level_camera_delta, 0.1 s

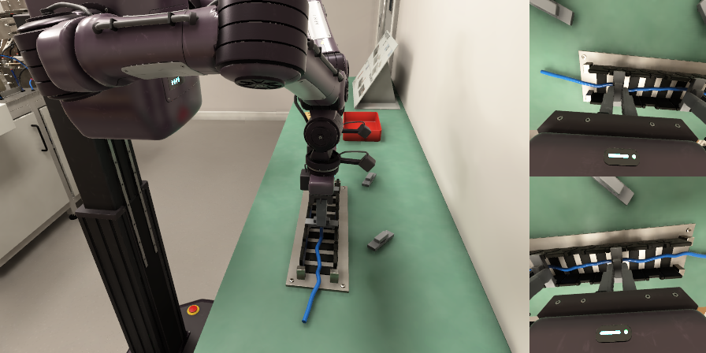R 97 466 625, 0 100 0, -19 0 -98, 13. L 125 466 766, -1 100 0, -19 0 -98, 13. Base. Camera 524, -3 49 87, 100 6 0

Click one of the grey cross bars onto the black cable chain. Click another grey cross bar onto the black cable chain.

R501495499500500500522 L500496500500500499522 B500500500
